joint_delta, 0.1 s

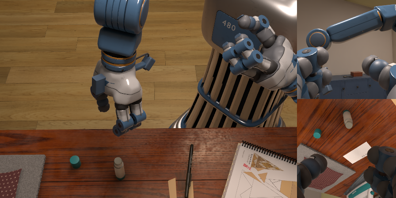R joints -16 69 3 52 -27 52 -57, 665 21 991, 25 8 -96, 6 99 10, 46, tips 0 -35 116, 15 33 117, -15 33 117. L joints 77 82 64 115 46 51 -58, 454 140 1132, 35 -77 54, -92 -38 6, 37, tips 0 30 115, 15 -30 117, -15 -30 117. Torso joints 247. Camera 868 326 1501, -43 -44 -79, -71 70 0

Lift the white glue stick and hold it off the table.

R498524501471500502499501t500500500i500500500m500500500 L497560507494492522448504t500503501i500498501m500498501
